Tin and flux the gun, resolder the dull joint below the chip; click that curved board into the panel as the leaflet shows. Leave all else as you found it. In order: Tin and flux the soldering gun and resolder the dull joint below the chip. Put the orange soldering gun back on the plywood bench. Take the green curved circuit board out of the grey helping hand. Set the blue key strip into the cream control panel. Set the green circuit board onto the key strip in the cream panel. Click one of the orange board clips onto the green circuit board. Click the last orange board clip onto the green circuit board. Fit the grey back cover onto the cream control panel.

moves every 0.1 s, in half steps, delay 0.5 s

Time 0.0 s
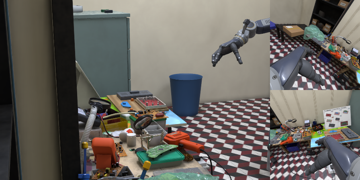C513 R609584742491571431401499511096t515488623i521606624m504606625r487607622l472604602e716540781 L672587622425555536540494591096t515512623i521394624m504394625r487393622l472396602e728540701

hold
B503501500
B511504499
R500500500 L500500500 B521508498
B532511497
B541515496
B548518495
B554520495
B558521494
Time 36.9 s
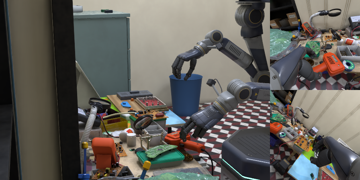C513 R551595709473596488414471458019t515530624i521563625m504565625r488563622l472566609e644604737 L551628616467589532581509558059t515490624i524416625m507416625r490460566l478461559e661605638

R462506405504488494500t499493503i500504502m500500501 L457492477480556500500
R464506404506488493500t500501500i500499500m500499500 L456492476480556500500
R464506404506488493500t499493502i500504501m500501501 L456492476478556501500
R462506405504490494500 L457492477478556501500
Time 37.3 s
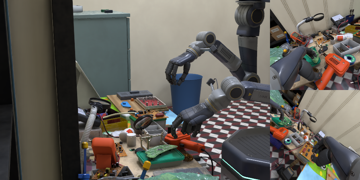C513 R543597688480597490416477450005t516540622i521557624m504561624r488562622l472564609e626605731 L543626610482595527597513518059t515490624i524416625m507416625r490460566l478461559e652601607

R462506405502490495500 L457490477478556501500
R462508405502488495500t500498501 L460490478480554500500
R462508405504488494500 L467492484483542501500
R462506405504490494500 L478494490487530501500
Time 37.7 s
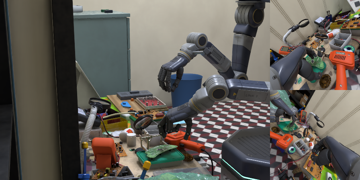C513 R536599669485599493419484443007t515538623i521558625m504561625r488562622l472564609e614603724 L535625605492598519597512479059t515490624i524416625m507416625r490460566l478461559e642592591

R462506405503490492500 L490496493494516501500
R463506407501488493500
R465506411502488495500
R467506421503492497500
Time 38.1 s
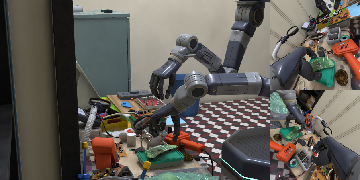C513 R527601645492600496424491435014t515532624i521561625m504561625r488562622l472564609e598594710 L525623599498600505579505438059t515490624i524416625m507416625r490460566l478461559e622577583

R478504440501494497500
R486502463499496498500 L501498502
R493500484
hold
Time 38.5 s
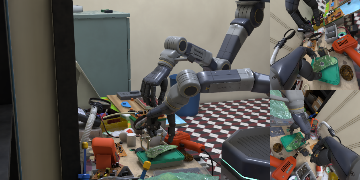C513 R519603624498600500430499429014t515532624i521561625m504561625r488562622l472564609e587580697 L524623598498600502574503433059t515490624i524416625m507416625r490460566l479461559e619574583

R501500502
hold
hold
hold
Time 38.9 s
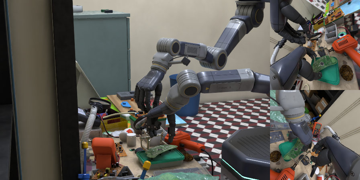C513 R516604615500600501432501427014t515532624i521561625m504561625r488562622l472564609e583570690 L524623598498600502574503433059t515490624i524416625m507416625r490460566l478461559e619574583

hold
R499498503
hold
hold
hold
